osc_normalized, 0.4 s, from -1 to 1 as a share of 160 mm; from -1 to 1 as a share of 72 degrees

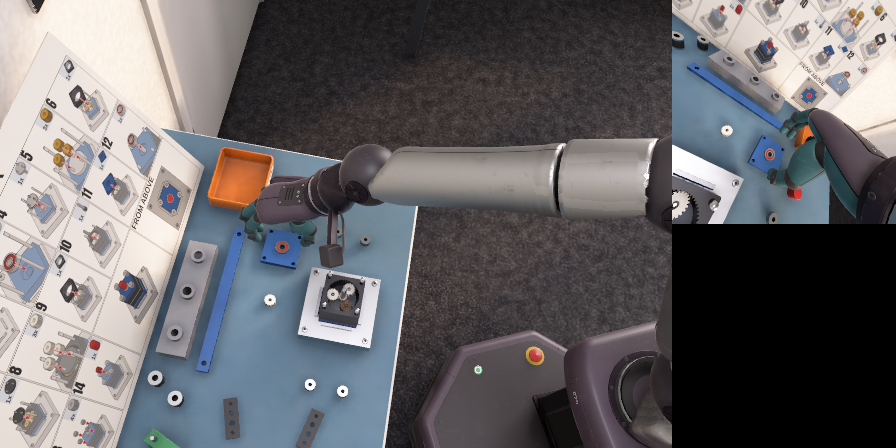R 525 -364 56, 0 0 -100, 91 -42 0, 59, tips 15 11 124, 24 84 125, 6 84 125, -10 40 63, -21 39 57. Base. Camera 584 14 925, -15 -40 -91, -97 24 6

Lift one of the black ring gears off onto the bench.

[-0.006, 0.008, 0.104, 0.000, 0.000, 0.000, -0.42, 0.000, 0.000, 0.000, 0.000, 0.000, 0.000, 0.000, 0.000, 0.000, 0.000, 0.000, 0.000, -0.002, 0.000, 0.008, 0.000, 0.000, 0.000]
